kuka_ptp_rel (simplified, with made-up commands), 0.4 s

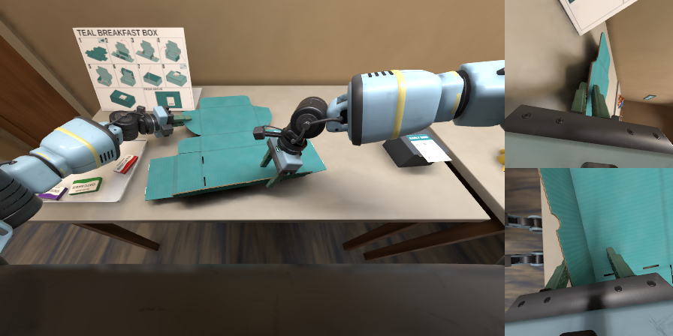R joints 132 27 -118 103 -69 48 -39, 474 -46 59, -8 36 -93, 98 22 0, 64. L joints 94 42 -78 60 -36 29 -7, 735 256 47, 63 -67 -40, 1 -50 87, 11. Torso joints 372. Base. Head 0 55. Camera 199 0 483, 57 0 -82, 0 -100 0

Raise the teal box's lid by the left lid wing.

R: PTP_REL {A1 3.48, A2 6.57, A3 2.29, A4 4.11, A5 5.46, A6 1.77, A7 -4.08}
R: GRIP(63.8)
L: PTP_REL {A1 1.80, A2 0.35, A3 -2.99, A4 0.47, A5 3.03, A6 -0.84, A7 -1.21}
L: GRIP(10.8)
SET_torso({t1 -2.1})
